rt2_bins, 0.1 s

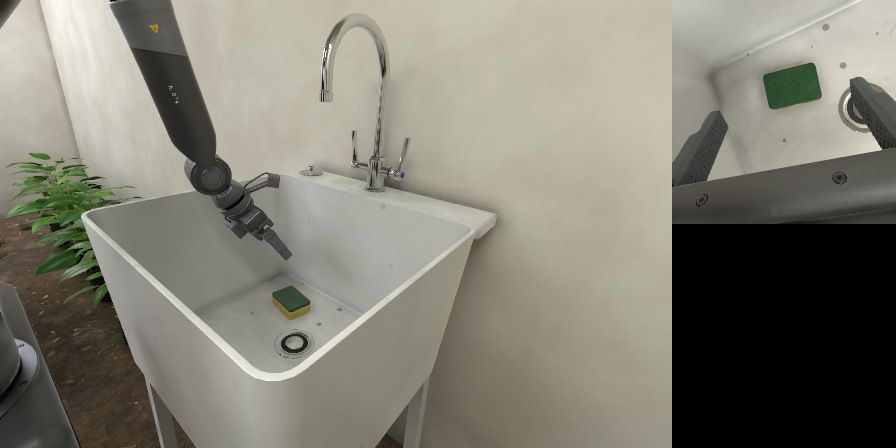R 558 152 200, 57 -10 -82, -18 -98 0, 110. Camera 139 -388 529, 71 59 -38, 65 -76 4

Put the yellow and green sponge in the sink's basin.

1 128 128 128 128 128 128 0
